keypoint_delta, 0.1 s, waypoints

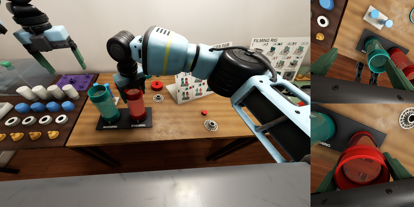R -96 339 325, 0 100 0, 79 0 62, 83. L -326 213 348, 0 100 0, 97 0 26, 98. Base. Camera 519, 0 77 63, 100 0 0

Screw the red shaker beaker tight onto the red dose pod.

R500499500507500507492500494 L500500499500499500500499501 B501500500
